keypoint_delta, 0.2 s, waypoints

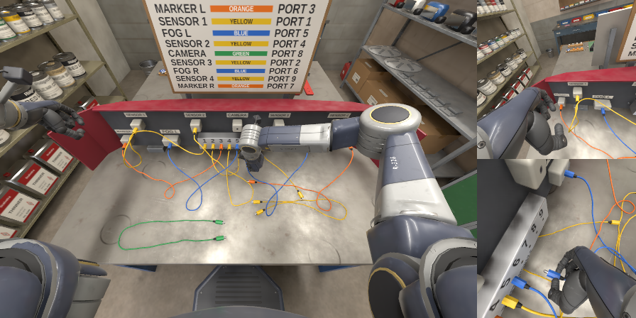R 26 566 434, -52 77 37, 82 57 -1, 2, tips 18 34 106, 18 58 107, 7 45 63, -10 43 55, -22 42 51. L -446 331 363, 33 93 19, 50 0 -87, 15, tips 18 -26 106, 17 -69 107, 6 -44 74, -10 -41 66, -22 -40 59. Base. Head 0 52. Camera 1435, 0 79 61, 100 0 0

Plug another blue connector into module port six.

R500500515504502500496497500t501508496i501491496m500500500r500499500l500500500 L500500500500500500500500500t500500500i500499500m500500500r500500499l500500500 E499500
